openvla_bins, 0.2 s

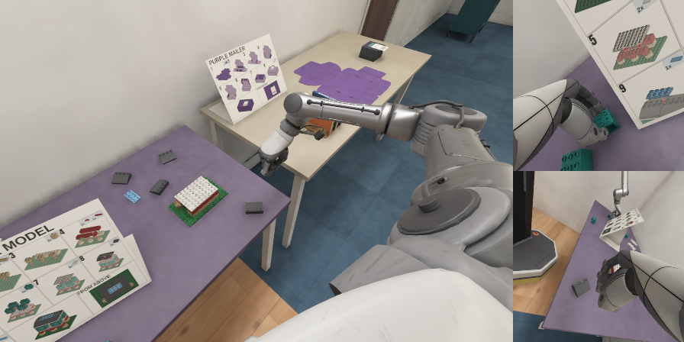R 55 2 814, 0 66 75, -84 40 -36, 0, tips 25 66 94, 24 59 109, 6 44 69, -10 40 64. L -723 499 539, 0 66 75, 69 55 -47, 27, tips 15 -29 134, 25 -73 135, 7 -72 136, -11 -43 70. Base. Camera 778, 0 -66 -75

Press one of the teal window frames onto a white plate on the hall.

128 128 128 128 128 128 0 128 129 126 128 128 128 128 128 128 128 128 128 128 128 128 128 128 128 29 128 125 127 128 131 127 128 130 127 128 128 127 128 128 128
